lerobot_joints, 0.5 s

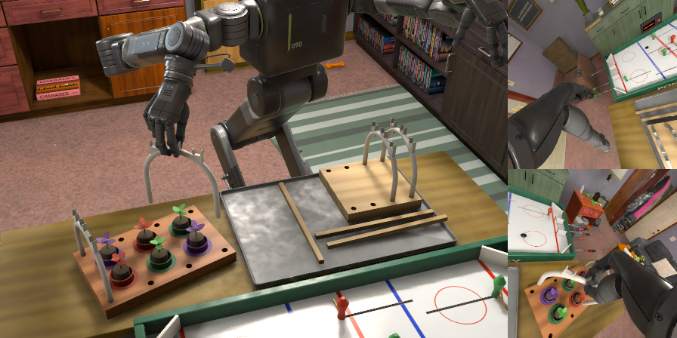R joints 90 87 -65 104 57 -96 63, 413 -567 297, 4 -5 -100, 59 -81 6, 8, tips 15 33 124, 24 56 126, 6 57 125, -10 43 56, -22 41 51. L joints 100 10 -48 66 47 -106 38, 599 80 426, 0 0 -100, -100 0 0, 96, tips 15 12 123, 21 -106 124, 4 -106 125, -13 -107 122, -28 -104 102. Torso joints 287. Base. Camera 1406 -931 979, -71 40 -58, 50 87 -2
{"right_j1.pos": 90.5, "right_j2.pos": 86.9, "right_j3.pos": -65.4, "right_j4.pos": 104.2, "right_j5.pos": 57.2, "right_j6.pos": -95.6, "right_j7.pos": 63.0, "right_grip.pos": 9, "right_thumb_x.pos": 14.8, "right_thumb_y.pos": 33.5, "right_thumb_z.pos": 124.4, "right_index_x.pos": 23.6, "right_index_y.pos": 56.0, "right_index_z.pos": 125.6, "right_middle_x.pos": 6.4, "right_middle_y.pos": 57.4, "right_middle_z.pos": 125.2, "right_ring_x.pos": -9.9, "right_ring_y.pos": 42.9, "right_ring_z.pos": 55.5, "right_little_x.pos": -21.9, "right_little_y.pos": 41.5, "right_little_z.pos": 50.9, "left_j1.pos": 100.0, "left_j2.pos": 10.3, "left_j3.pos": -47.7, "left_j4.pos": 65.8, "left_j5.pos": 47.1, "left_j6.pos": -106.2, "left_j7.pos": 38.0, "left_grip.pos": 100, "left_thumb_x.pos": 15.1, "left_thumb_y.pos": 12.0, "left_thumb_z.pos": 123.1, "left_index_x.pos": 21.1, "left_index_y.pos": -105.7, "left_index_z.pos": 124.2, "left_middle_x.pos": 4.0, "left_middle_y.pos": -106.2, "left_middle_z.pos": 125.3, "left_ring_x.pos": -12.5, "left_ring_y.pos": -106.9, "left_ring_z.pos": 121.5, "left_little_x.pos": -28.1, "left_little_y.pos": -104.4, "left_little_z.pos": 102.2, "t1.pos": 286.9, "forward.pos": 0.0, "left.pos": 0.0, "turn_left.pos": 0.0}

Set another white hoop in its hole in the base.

{"right_j1.pos": 84.9, "right_j2.pos": 85.1, "right_j3.pos": -67.9, "right_j4.pos": 91.3, "right_j5.pos": 49.4, "right_j6.pos": -95.9, "right_j7.pos": 74.5, "right_grip.pos": 0, "right_thumb_x.pos": 17.3, "right_thumb_y.pos": 45.6, "right_thumb_z.pos": 120.2, "right_index_x.pos": 22.0, "right_index_y.pos": 47.9, "right_index_z.pos": 122.6, "right_middle_x.pos": 6.2, "right_middle_y.pos": 53.9, "right_middle_z.pos": 123.7, "right_ring_x.pos": -10.0, "right_ring_y.pos": 43.1, "right_ring_z.pos": 55.2, "right_little_x.pos": -21.2, "right_little_y.pos": 40.7, "right_little_z.pos": 51.5, "left_j1.pos": 100.0, "left_j2.pos": 10.3, "left_j3.pos": -47.7, "left_j4.pos": 65.9, "left_j5.pos": 47.1, "left_j6.pos": -106.2, "left_j7.pos": 38.0, "left_grip.pos": 100, "left_thumb_x.pos": 15.1, "left_thumb_y.pos": 12.0, "left_thumb_z.pos": 123.1, "left_index_x.pos": 21.1, "left_index_y.pos": -105.7, "left_index_z.pos": 124.2, "left_middle_x.pos": 4.0, "left_middle_y.pos": -106.2, "left_middle_z.pos": 125.3, "left_ring_x.pos": -12.5, "left_ring_y.pos": -106.9, "left_ring_z.pos": 121.5, "left_little_x.pos": -28.1, "left_little_y.pos": -104.4, "left_little_z.pos": 102.2, "t1.pos": 286.9, "forward.pos": 0.0, "left.pos": 0.0, "turn_left.pos": 0.0}
